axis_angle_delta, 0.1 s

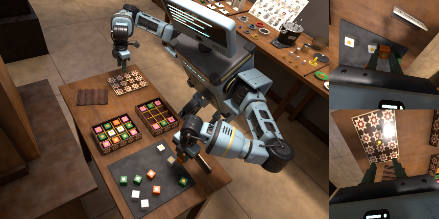R 413 -308 148, 0 0 -100, 3 100 0, 45. L 443 296 100, 0 0 -100, -15 99 0, 29. Base. Camera 880 624 968, -45 -50 -74, -82 57 11

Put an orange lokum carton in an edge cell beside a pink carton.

right position: 0.0 0.0 0.0
left position: -0.4 -5.0 0.1; rotation: 0.02 0.21 -0.98 1.6; gripper: 2.7
base: 0.0 0.0 0.0
